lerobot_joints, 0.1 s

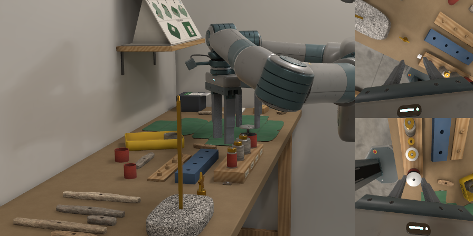R joints 94 10 -79 121 99 -98 -146, 408 39 907, 0 0 -100, 98 -21 0, 52. L joints 107 75 -86 132 -73 102 -84, 406 381 943, 0 0 -100, 60 -80 0, 65. Torso joints 564. Base. Camera 47 1859 1290, 31 -93 -19, -95 -31 -2
{"right_j1.pos": 93.8, "right_j2.pos": 10.1, "right_j3.pos": -78.8, "right_j4.pos": 120.7, "right_j5.pos": 99.2, "right_j6.pos": -98.4, "right_j7.pos": -146.5, "right_grip.pos": 40, "left_j1.pos": 107.2, "left_j2.pos": 74.5, "left_j3.pos": -86.2, "left_j4.pos": 131.9, "left_j5.pos": -72.9, "left_j6.pos": 102.1, "left_j7.pos": -83.8, "left_grip.pos": 51, "t1.pos": 563.8, "forward.pos": 0.0, "left.pos": 0.0, "turn_left.pos": 0.0}

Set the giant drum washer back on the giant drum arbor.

{"right_j1.pos": 93.8, "right_j2.pos": 10.1, "right_j3.pos": -78.8, "right_j4.pos": 120.8, "right_j5.pos": 99.2, "right_j6.pos": -98.4, "right_j7.pos": -146.4, "right_grip.pos": 32, "left_j1.pos": 107.4, "left_j2.pos": 74.5, "left_j3.pos": -86.4, "left_j4.pos": 131.8, "left_j5.pos": -72.9, "left_j6.pos": 102.0, "left_j7.pos": -83.8, "left_grip.pos": 51, "t1.pos": 563.8, "forward.pos": 0.0, "left.pos": -0.1, "turn_left.pos": 0.0}
